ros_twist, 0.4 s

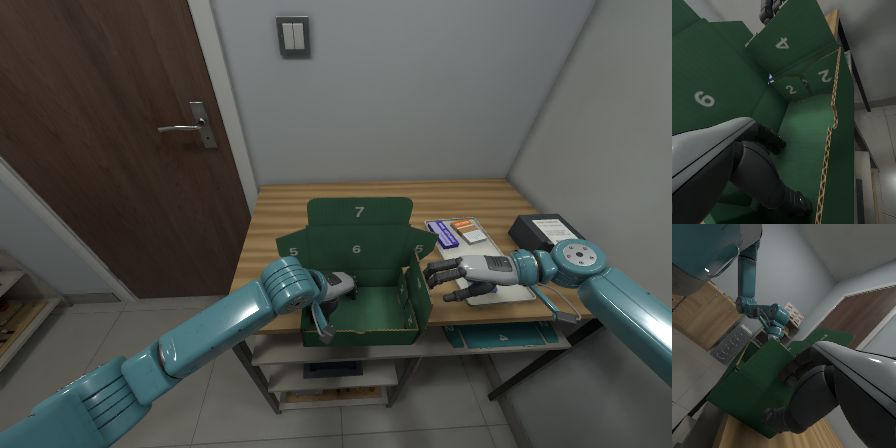R 447 -222 104, 10 55 -83, 15 81 56, 44, tips 15 17 124, 21 76 126, 4 76 125. L 465 -20 17, 0 0 -100, -73 69 0, 78, tips 14 -4 126, 21 -97 126, 4 -95 125. Base. Head -2 42. Camera 166 -4 549, 74 -3 -67, -4 -100 0

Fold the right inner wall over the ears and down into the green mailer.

right_twist: {linear: {x: 0.007, y: 0.108, z: -0.013}, angular: {x: -0.37, y: 0.05, z: 0.16}}
right_gripper: {position: 0.045}
right_thumb: {thumb_x: 0.000, thumb_y: 0.000, thumb_z: 0.000}
right_index: {index_x: 0.000, index_y: 0.000, index_z: 0.000}
right_middle: {middle_x: 0.000, middle_y: 0.000, middle_z: 0.000}
left_twist: {linear: {x: 0.000, y: 0.000, z: 0.000}, angular: {x: 0.00, y: 0.00, z: 0.00}}
left_gripper: {position: 0.086}
left_thumb: {thumb_x: 0.000, thumb_y: 0.000, thumb_z: 0.000}
left_index: {index_x: 0.000, index_y: 0.000, index_z: 0.000}
left_middle: {middle_x: 0.000, middle_y: -0.003, middle_z: -0.001}
cmd_vel: {linear: {x: 0.000, y: 0.000}, angular: {z: 0.000}}
head: {pan: 0.00, tilt: 0.00}
